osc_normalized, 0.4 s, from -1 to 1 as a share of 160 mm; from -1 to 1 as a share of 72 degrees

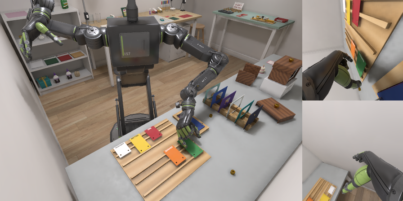R 351 -366 408, 61 47 -64, 56 -83 -7, 96, tips 15 -12 123, 21 106 124, 4 106 125, -13 107 122, -28 104 102. L 594 192 39, 69 37 -62, -46 89 1, 48, tips 15 -4 124, 15 -90 126, 6 -44 74, -9 -40 66, -21 -39 59. Base. Camera 1058 -84 683, -76 14 -63, 18 98 1

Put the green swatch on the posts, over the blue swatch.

[0.003, -0.002, -0.001, 0.000, 0.000, 0.000, -1.00, 0.000, 0.000, 0.000, 0.000, 0.000, 0.000, 0.000, 0.000, 0.000, 0.000, 0.000, 0.000, 0.000, 0.000, 0.000, 0.050, -0.043, -0.058, -0.009, 0.019, 0.002, -0.01, 0.000, 0.000, 0.000, 0.000, 0.000, 0.000, 0.000, 0.000, 0.000, 0.000, 0.000, 0.000, 0.000, 0.000, 0.000, 0.000, 0.000, 0.000]
